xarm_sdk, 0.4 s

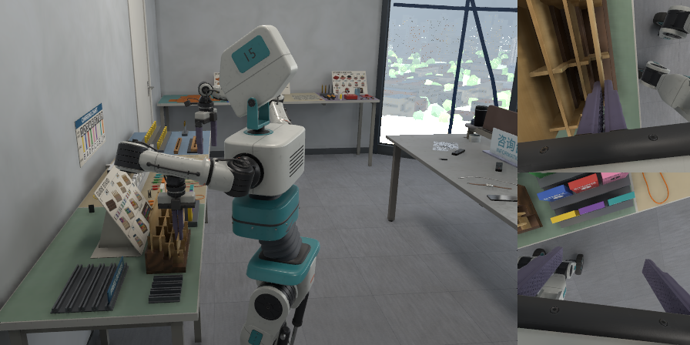R 450 -370 323, 0 0 -100, 0 -100 0, 128. L 349 91 111, 1 -1 -100, -91 -41 0, 4. Base. Camera -471 1466 864, 33 -89 -31, -94 -34 0
right.set_servo_cartesian([450.3, -370.2, 322.9, -180.0, 0.0, 0.0])
right.set_gripper_position(850)
left.set_servo_cartesian([348.8, 90.8, 110.7, -179.9, -0.5, -65.5])
left.set_gripper_position(25)
base.move(0.0, 0.0, 0.0)

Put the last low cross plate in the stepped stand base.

right.set_servo_cartesian([450.2, -370.3, 322.9, -180.0, 0.0, 0.0])
left.set_servo_cartesian([348.3, 90.9, 100.3, -179.5, -0.9, -65.5])
left.set_gripper_position(0)
